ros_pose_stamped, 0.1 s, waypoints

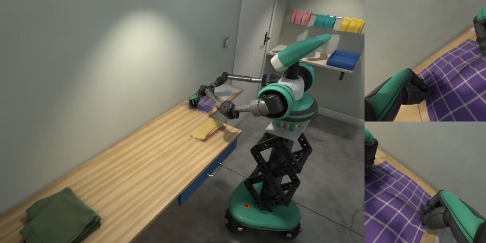R 671 -187 878, 0 8 -100, 100 5 0, 0, tips 15 39 125, 23 50 125, 3 48 125, -12 47 122, -28 49 109. L 673 14 878, 0 -7 -100, -100 5 0, 0, tips 15 -42 125, 23 -48 125, 4 -50 126, -12 -47 122, -28 -49 109. Base. Camera -323 1496 1924, 50 -66 -56, -79 -61 1
right_pose: {position: {x: 0.6713, y: -0.1875, z: 0.8781}, orientation: {x: -0.689, y: -0.723, z: -0.028, w: 0.030}}
right_gripper: {position: 0.0000}
right_thumb: {thumb_x: 0.0152, thumb_y: 0.0393, thumb_z: 0.1246}
right_index: {index_x: 0.0227, index_y: 0.0498, index_z: 0.1255}
right_middle: {middle_x: 0.0035, middle_y: 0.0477, middle_z: 0.1249}
right_ring: {ring_x: -0.0123, ring_y: 0.0473, ring_z: 0.1217}
right_little: {little_x: -0.0278, little_y: 0.0488, little_z: 0.1092}
left_pose: {position: {x: 0.6727, y: 0.0143, z: 0.8782}, orientation: {x: 0.688, y: -0.725, z: 0.024, w: 0.025}}
left_gripper: {position: 0.0000}
left_thumb: {thumb_x: 0.0149, thumb_y: -0.0423, thumb_z: 0.1255}
left_index: {index_x: 0.0228, index_y: -0.0480, index_z: 0.1250}
left_middle: {middle_x: 0.0044, middle_y: -0.0499, middle_z: 0.1263}
left_ring: {ring_x: -0.0123, ring_y: -0.0469, ring_z: 0.1218}
left_little: {little_x: -0.0277, little_y: -0.0489, little_z: 0.1094}
base: {forward: 0.0000, left: 0.0000, turn_left: 0.000}

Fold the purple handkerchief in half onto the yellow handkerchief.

right_pose: {position: {x: 0.6714, y: -0.1884, z: 0.8948}, orientation: {x: -0.689, y: -0.723, z: -0.026, w: 0.033}}
right_thumb: {thumb_x: 0.0163, thumb_y: 0.0557, thumb_z: 0.1182}
right_index: {index_x: 0.0205, index_y: 0.0402, index_z: 0.1215}
right_middle: {middle_x: 0.0040, middle_y: 0.0443, middle_z: 0.1234}
right_ring: {ring_x: -0.0123, ring_y: 0.0472, ring_z: 0.1217}
right_little: {little_x: -0.0276, little_y: 0.0494, little_z: 0.1092}
left_pose: {position: {x: 0.6731, y: 0.0149, z: 0.8928}, orientation: {x: 0.689, y: -0.723, z: 0.022, w: 0.029}}
left_thumb: {thumb_x: 0.0166, thumb_y: -0.0603, thumb_z: 0.1183}
left_index: {index_x: 0.0203, index_y: -0.0389, index_z: 0.1211}
left_middle: {middle_x: 0.0045, middle_y: -0.0429, middle_z: 0.1226}
left_ring: {ring_x: -0.0122, ring_y: -0.0464, ring_z: 0.1217}
left_little: {little_x: -0.0280, little_y: -0.0486, little_z: 0.1094}
base: {forward: -0.0005, left: 0.0003, turn_left: -0.001}
